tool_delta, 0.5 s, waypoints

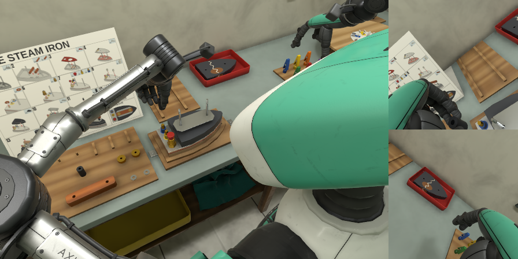R 322 413 652, 0 100 1, -45 -1 89, 96, tips 15 -12 123, 24 106 124, 6 106 125, -10 40 66, -21 40 59. L -95 462 516, 0 100 0, 46 0 -89, 9, tips 15 -35 124, 21 -60 125, 4 -58 126, -13 -54 122, -28 -56 110. Base. Camera 655, -1 75 67, 100 2 0

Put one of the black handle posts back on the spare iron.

R500500500500500500500t501499500m500500500r500500500l500500500 L635509507500500500491t501491497i499506498m500503498r500500500l500499500 B500500500
